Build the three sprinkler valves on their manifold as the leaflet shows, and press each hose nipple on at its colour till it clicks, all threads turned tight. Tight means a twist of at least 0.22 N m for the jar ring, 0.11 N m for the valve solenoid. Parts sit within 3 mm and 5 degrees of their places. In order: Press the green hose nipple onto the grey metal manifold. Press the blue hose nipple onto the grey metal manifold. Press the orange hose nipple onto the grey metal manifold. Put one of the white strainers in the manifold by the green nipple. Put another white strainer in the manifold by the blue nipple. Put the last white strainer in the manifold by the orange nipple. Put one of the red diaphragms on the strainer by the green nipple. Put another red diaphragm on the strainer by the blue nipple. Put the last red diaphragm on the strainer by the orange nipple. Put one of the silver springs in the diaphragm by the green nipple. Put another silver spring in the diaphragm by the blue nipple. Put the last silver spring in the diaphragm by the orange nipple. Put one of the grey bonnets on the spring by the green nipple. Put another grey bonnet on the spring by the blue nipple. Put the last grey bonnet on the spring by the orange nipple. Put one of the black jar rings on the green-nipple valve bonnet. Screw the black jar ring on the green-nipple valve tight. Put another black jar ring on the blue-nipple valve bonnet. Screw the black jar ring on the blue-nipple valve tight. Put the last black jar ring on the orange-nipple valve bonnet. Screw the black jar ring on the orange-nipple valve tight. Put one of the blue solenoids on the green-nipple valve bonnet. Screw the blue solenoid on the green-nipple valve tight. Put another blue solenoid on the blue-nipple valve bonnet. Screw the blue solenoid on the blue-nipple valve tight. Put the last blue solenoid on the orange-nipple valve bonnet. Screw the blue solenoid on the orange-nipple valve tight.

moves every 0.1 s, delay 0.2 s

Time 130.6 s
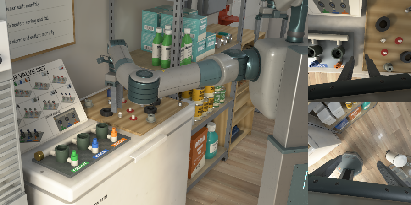C523 R650636767500600500598500522128e732590762 L467686662500600500538501593038e492628582

L502505558e474498551
L502509544e481499539
L502511529
L502508513
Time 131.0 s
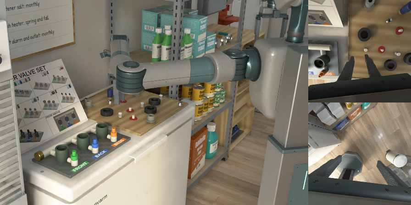C523 R650636767500600500598500522128e732590762 L468688684500600499538501593038e482627600

hold
hold
hold
hold
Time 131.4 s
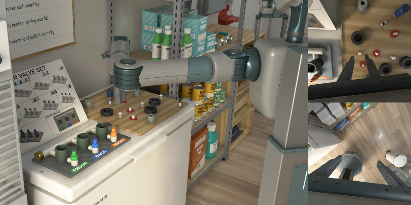C523 R650636767500600500598500522128e732590762 L468691687500600500538500593038e481627603

hold
hold
L501510499
L501521500
L501530500
